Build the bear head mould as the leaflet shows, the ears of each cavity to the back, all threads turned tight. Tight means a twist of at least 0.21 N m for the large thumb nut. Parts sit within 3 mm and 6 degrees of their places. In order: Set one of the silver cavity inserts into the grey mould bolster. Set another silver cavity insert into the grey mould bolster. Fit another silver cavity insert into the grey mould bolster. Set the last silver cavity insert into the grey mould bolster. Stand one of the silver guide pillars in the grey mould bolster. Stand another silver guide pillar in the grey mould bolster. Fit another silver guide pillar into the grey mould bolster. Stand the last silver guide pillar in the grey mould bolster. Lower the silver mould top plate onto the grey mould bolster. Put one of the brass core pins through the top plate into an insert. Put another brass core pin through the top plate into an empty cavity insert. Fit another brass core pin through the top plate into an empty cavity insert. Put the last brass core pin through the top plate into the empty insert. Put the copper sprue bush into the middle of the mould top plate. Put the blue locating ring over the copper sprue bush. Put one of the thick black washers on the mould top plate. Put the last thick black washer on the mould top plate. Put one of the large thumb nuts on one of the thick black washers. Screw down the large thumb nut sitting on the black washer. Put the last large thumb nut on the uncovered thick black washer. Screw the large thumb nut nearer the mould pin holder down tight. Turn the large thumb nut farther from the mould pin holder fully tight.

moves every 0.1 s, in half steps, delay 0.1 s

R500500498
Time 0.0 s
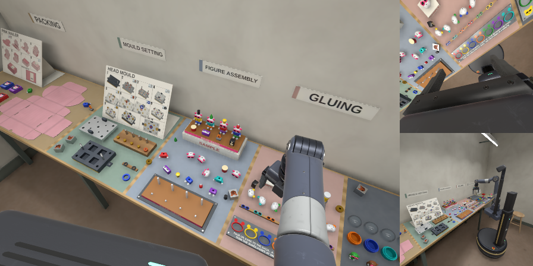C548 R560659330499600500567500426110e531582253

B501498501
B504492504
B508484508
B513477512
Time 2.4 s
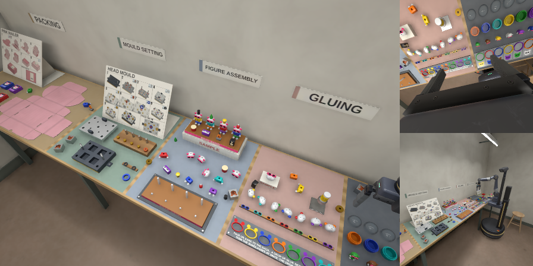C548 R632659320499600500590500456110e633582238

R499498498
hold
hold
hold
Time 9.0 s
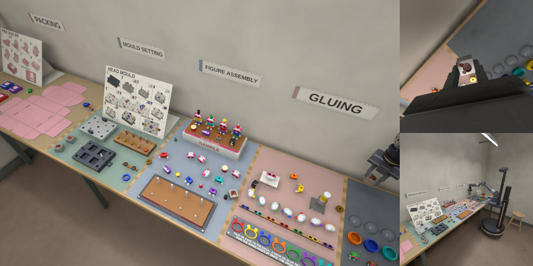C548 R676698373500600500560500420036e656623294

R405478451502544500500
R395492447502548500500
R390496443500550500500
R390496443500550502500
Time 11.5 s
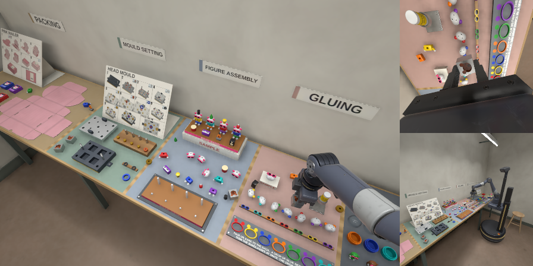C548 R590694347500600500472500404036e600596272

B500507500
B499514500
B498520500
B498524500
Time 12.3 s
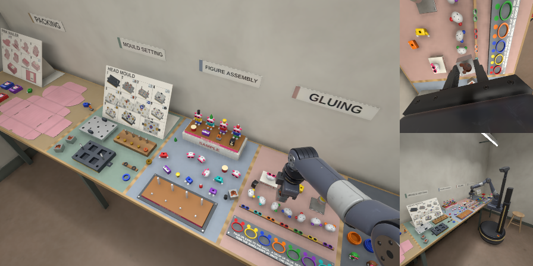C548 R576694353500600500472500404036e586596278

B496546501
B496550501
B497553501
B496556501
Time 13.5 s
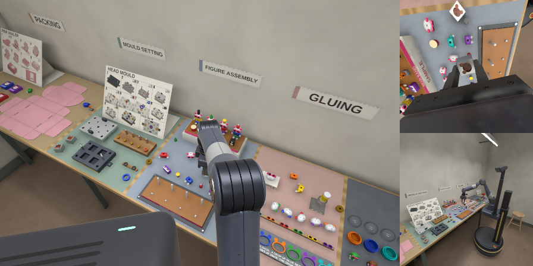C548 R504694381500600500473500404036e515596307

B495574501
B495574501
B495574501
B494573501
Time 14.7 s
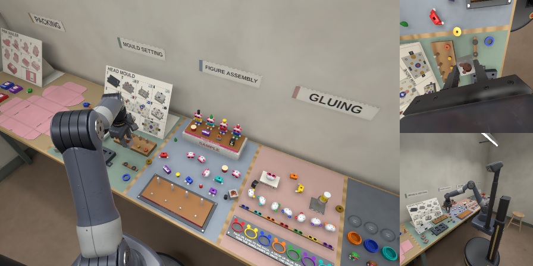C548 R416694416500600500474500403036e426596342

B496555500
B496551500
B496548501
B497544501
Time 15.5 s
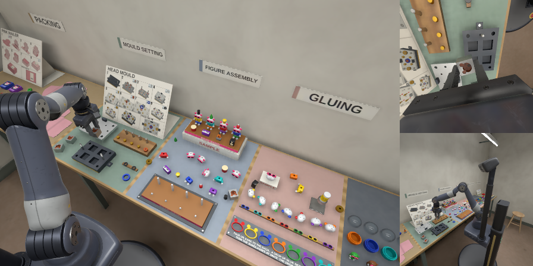C548 R375694432500600500474500403036e386596357

B498522500
B499517500
B499512500
B499507500
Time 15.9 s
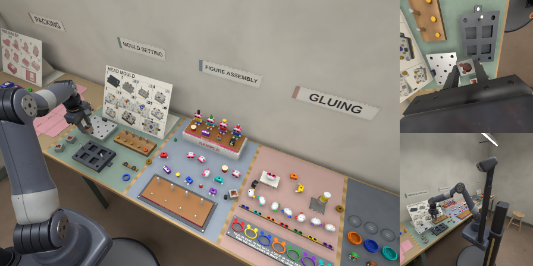C548 R366694435500600500474500403036e377596361

hold
hold
R501498496
R500506492500506500500
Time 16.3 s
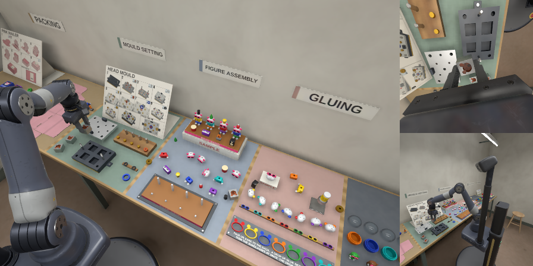C548 R364694436500600500474500403036e375596362

R501518486500514500500
R502540476500522500500
R501554469500526500500
R502546476500520500500
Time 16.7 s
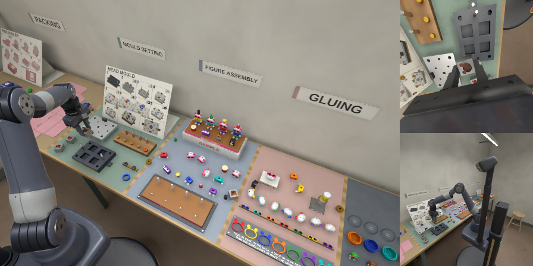C548 R364699433500600500465500406036e375596362

R501526488502512500500
R501510494
hold
hold
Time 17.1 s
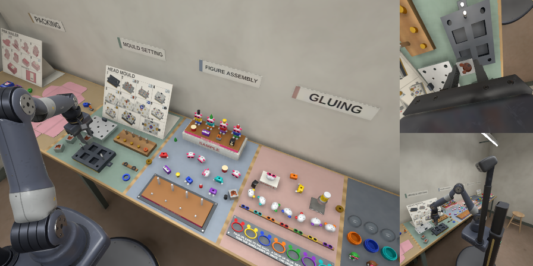C548 R364707430500600501455500411036e374597363

hold
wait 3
R502508499
R502520499498500500500
R502540499
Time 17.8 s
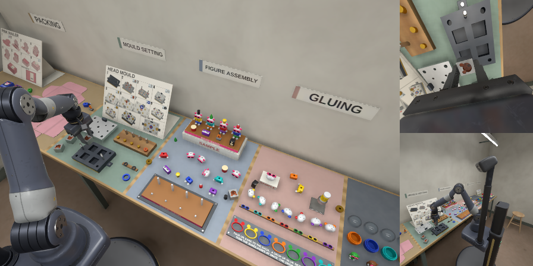C548 R364708430500600501455501411036e374597364

R502554499500502502500
R503546497500502502500
R502528499
R500516498
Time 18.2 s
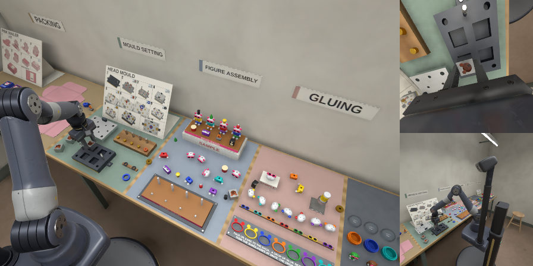C548 R364718430499600499454499411036e374602369

R500512498
R500510498
R501514496
R501518496
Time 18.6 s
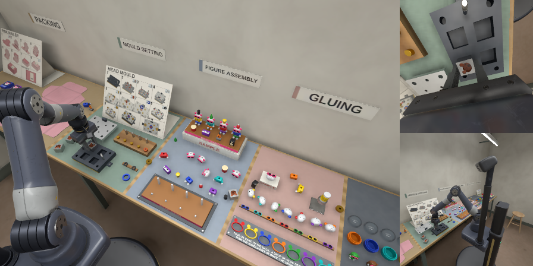C548 R364721430499600500454499411036e374604371

R501522496
R501526496498500500500
R501530496
hold
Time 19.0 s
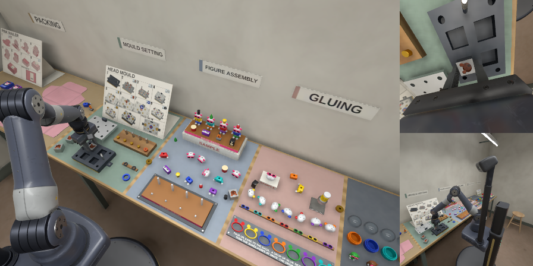C548 R364724431499600500454500411036e373605372

R501520494
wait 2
R501512494
R501506494498500500510
R501504494498500500508
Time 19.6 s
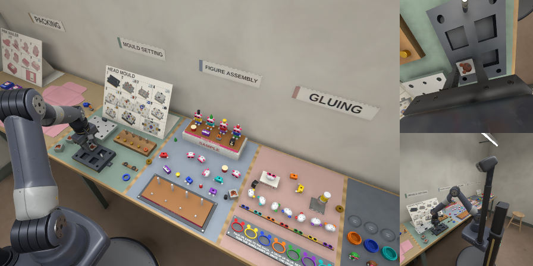C548 R364724431500600500455499411036e373605373

hold
hold
R502500500
R502490500
R498476500
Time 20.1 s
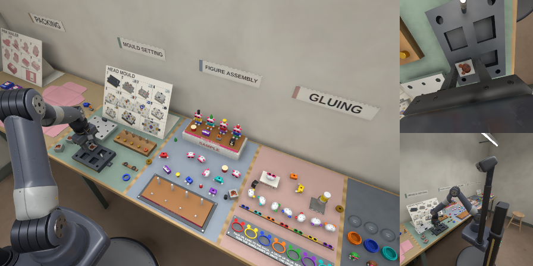C548 R364725430500600499455499411044e373605373

R488460499502496500500
R471452499502490500500
R444466501500482500500
R419486502500472500500
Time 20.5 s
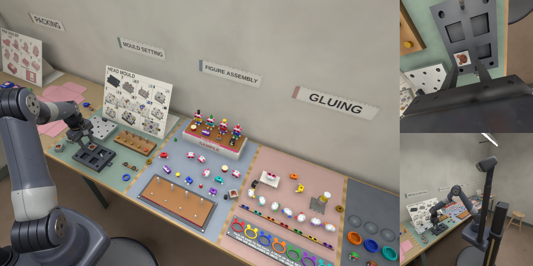C548 R359716430500600500459500409044e372602369

R401498503500466502500
R388498504500462502510
R388498504500462500500
R394502504500464500500
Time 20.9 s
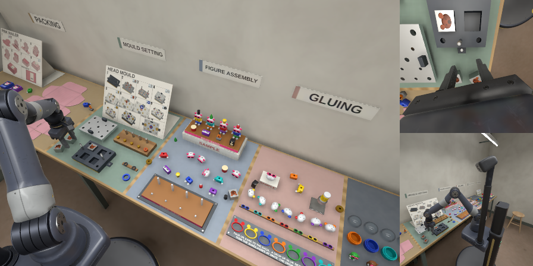C548 R337716432500600499485499401053e362605369

R418512501501472502500
R442522501501480502500
R469526501500488502500
R486524499
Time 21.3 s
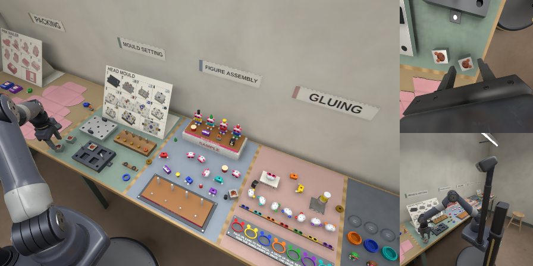C548 R320719432500600499505499400054e352610371

R498512500
hold
hold
hold
hold
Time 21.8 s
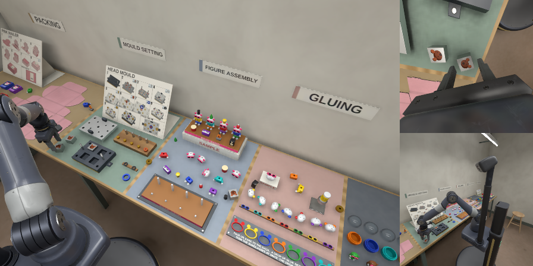C548 R319722432499600499505499400054e350613372

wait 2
R500506498
R500514498
R502518500
R502516500
R502512500
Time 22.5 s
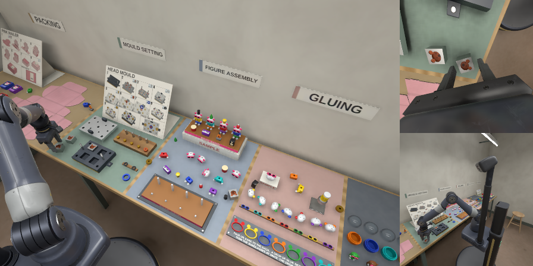C548 R319724433499600499505499400054e350614373

R500508498
R500504498
hold
hold
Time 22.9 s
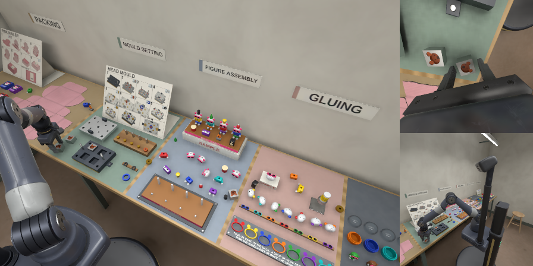C548 R319727433499600499505499400054e350615374

R502498499500500500460
R502498499500500500460
R500498498502500500460
R500498498502500500460
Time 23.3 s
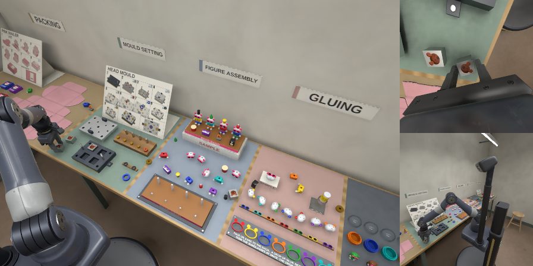C548 R319727433499600499505499400039e350615374

R500498498500500500464
hold
hold
hold
R502488499500494500500
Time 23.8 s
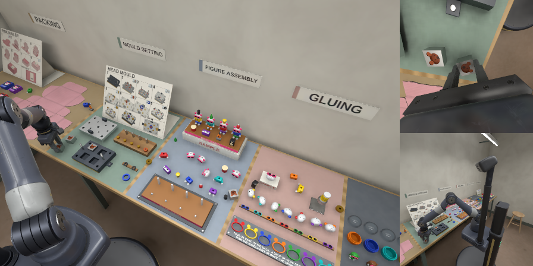C548 R319727433499600499505499400036e350615374

R507474497500484500500
R513444497500466500500
R521418497500446500500
R534414494500434500500
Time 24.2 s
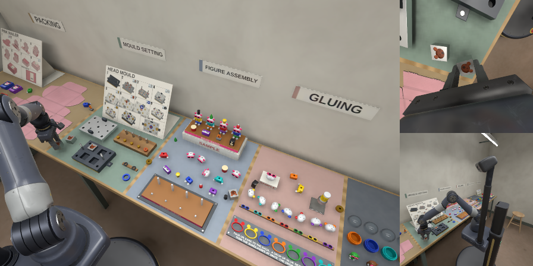C548 R321719432499600499524499403036e351612372

R545426490500426500500
R558454489500424500500
R569480487500424500500
R577494487500424500500
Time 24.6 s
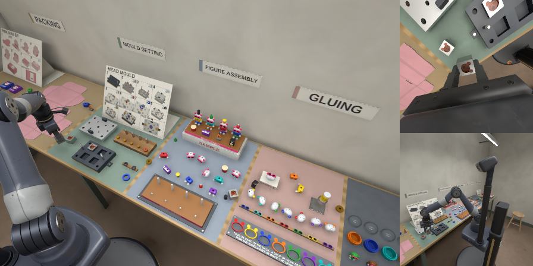C548 R332706431499600499572500431036e359603366

R579496486500424500500
R580496484500424500500
R582496484500424500500
R581496486500424498500
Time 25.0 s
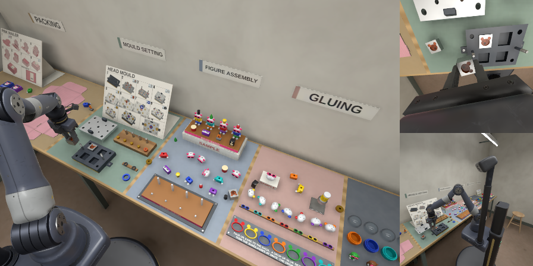C548 R349706428499600499598501481036e367598363

R579496486500422498500
R575498485500424500500
R573500486500424500500
R562508488500424500500
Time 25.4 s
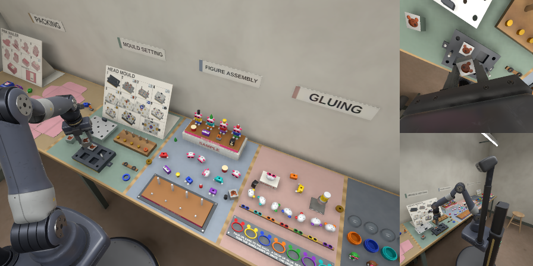C548 R366706425499600499592501538036e375595360

R549520491500424500500
R537542492500430500500
R526556494500438500500
R515546495500458498500
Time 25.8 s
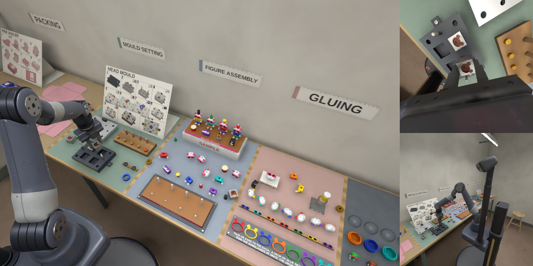C548 R376713424499600499559501581036e380596362

R507528496500476498500
R503510497500490500500
hold
hold
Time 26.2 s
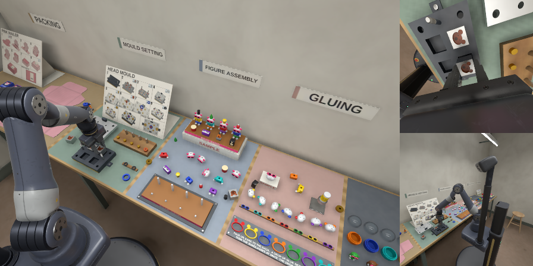C548 R378719423500600499545501589036e380599366

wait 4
R500500500
R500504500
R500508498
R500510498
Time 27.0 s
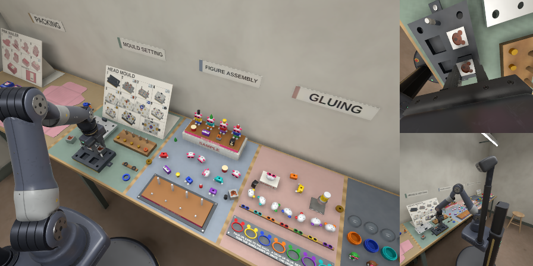C548 R378720424500600499545501589036e380599367

R500512498
R500514498
R500518498
R501522496
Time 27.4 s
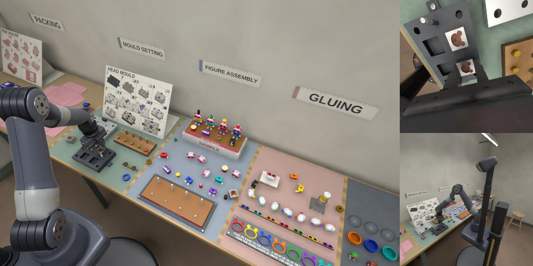C548 R378722424500600499545501589036e380601368

R501526496
R501530496500500500500
hold
R501520496
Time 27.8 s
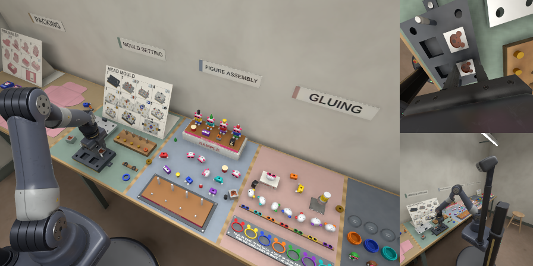C548 R378725424500600500545500589036e380602370

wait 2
R501512496
R501506496500500500510
R501504496500500500508
hold
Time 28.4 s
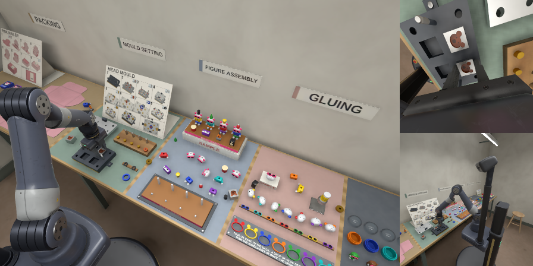C548 R378725424500600499545500589041e380602369

hold
R500500498
R500492498
R503476497500502500500
R514446495500506500500
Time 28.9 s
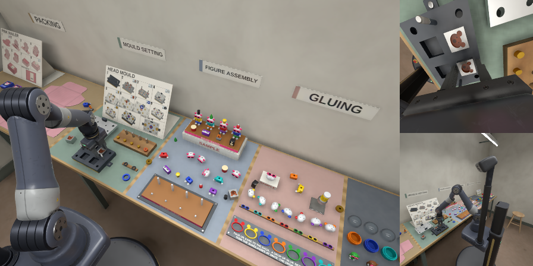C548 R378724424500600499546501589044e380602369

R529422490500512500500
R554414482500524500500
R579422471500534500500
R599450464500542500500
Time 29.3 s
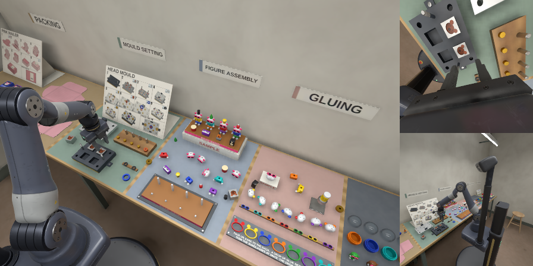C548 R386707421500600499557501582044e383594360

R612476461500548500510
R616492460500552500500
R617498458500552498500
R619500458499552498500
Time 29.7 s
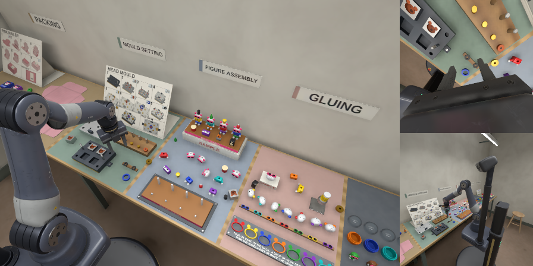C548 R411702412499600500583501556054e393590351

R619500458498554500500
R617500458500552500500
R619500458500552498500
R619500458500552498500
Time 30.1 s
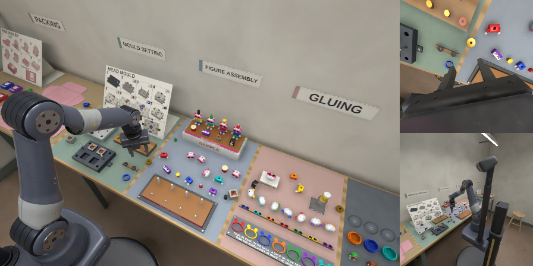C548 R437702403499600500598501518054e403590348

R616500460500552498500
R619500458499552498500
R616500460498552500500
R618502460500552500500
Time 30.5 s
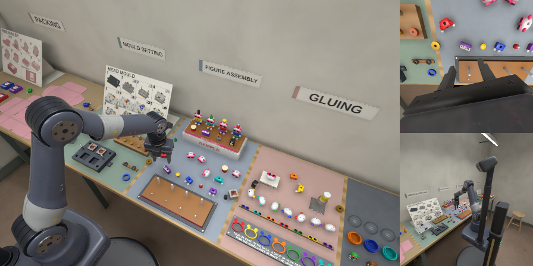C548 R463702394499600499598501479054e415593346

R618502460500552498500
R617500458500552498500
R614498459500552498500
R616500460499552498500
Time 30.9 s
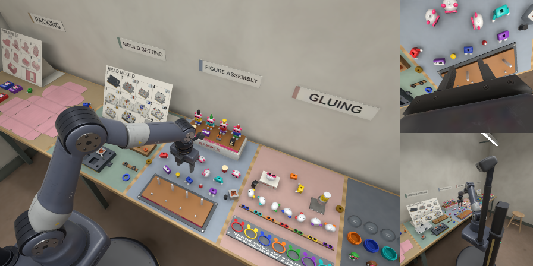C548 R489702386499600500582501442054e429599344

R616500460498552500500
R619500458500552500500
R616500460500552498500
R610502462500550498500
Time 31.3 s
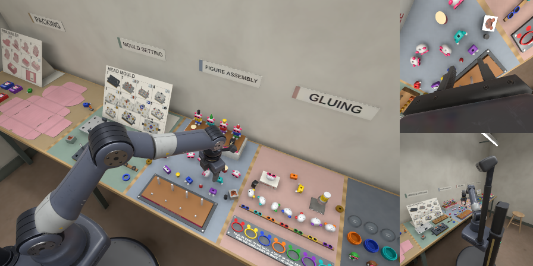C548 R515702377498600500552501415054e444611342

R599508466500544498500
R579526471500534498500
R556548480500524498500
R529566488500514498500
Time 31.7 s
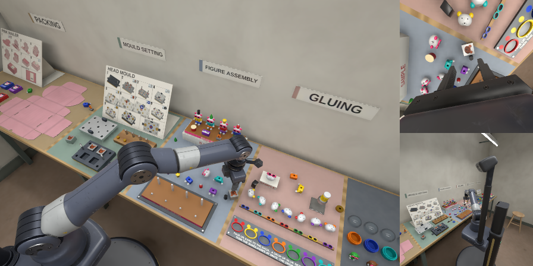C548 R535707370499600500524501403054e457627340

R511570496500506498500
R502552500
R498528500
R496510499
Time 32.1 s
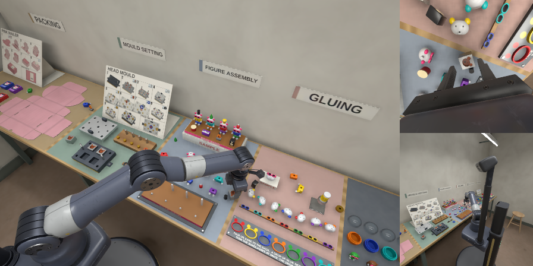C548 R538720369499600500520501402054e462637340

R498502500
hold
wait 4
R496498501
hold
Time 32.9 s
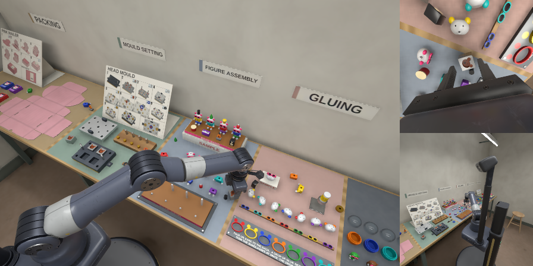C548 R537721369499600500520501402054e462637341

hold
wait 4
R499506498
R499516496
R499520496
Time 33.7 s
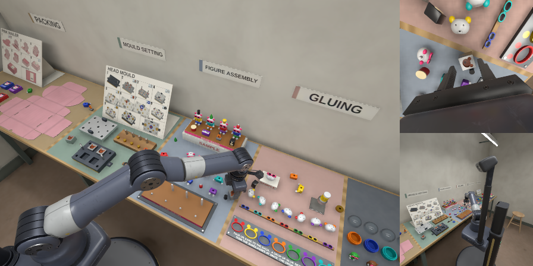C548 R537722369499600500520501402054e462637341

R500518498
R500512498
R499508498
hold
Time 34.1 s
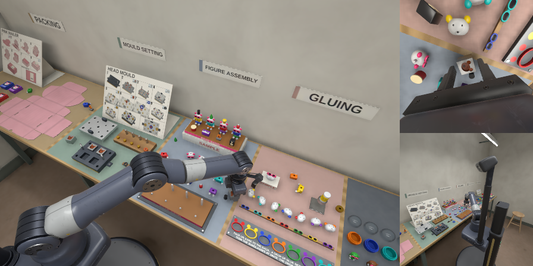C548 R538726369499600500520500402054e463639341

R498500500
R498500500500500500460
R498500500500500500460
R498498500500500500460
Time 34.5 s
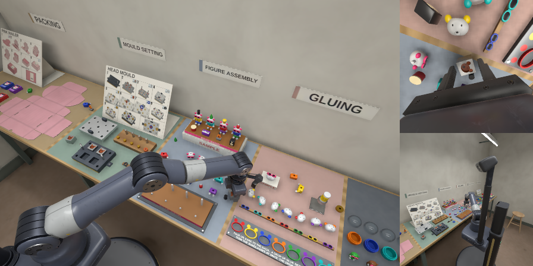C548 R538727369499600500520500402051e463640341

R498496500500500500460
R498498500500500500464
hold
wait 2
R498488500
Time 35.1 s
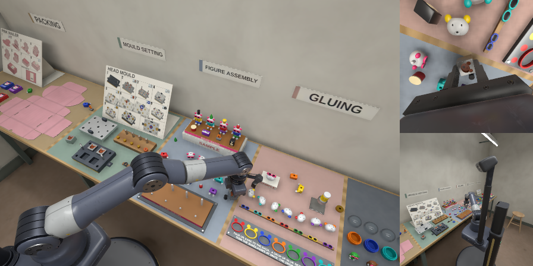C548 R538727369499600500520500402036e463640341

R498474500
R500444500
R498416500
R496400499
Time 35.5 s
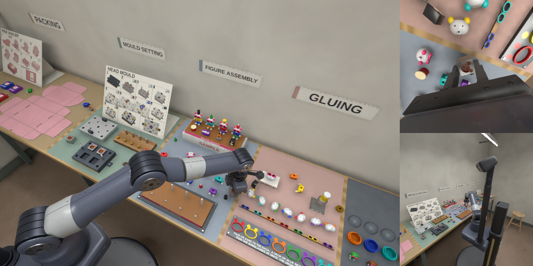C548 R538719369499600500520500402036e462637340

R487402501500496500500
R470422507500488500500
R447444514500480500500
R421468520500470500500
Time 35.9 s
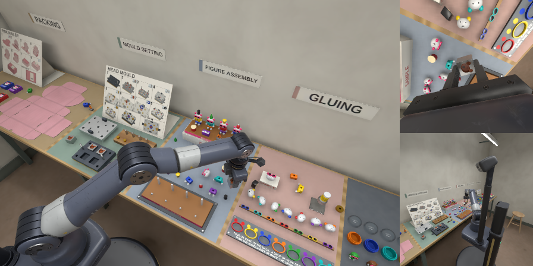C548 R533700370499600500526500403036e457627339

R399484526500462500500
R386494529500456500500
R382496530500454502500
R382496530500454502500
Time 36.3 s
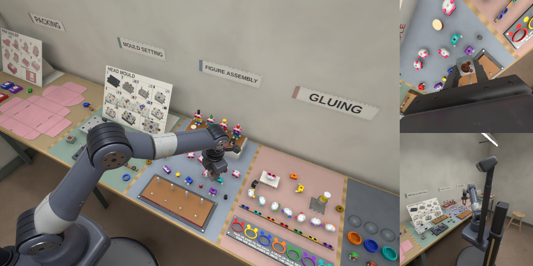C548 R511698376500600500554500416036e443609340

R380496531500454502500
R380496531500454500500
R382496532500454500500
R382496530500454502500
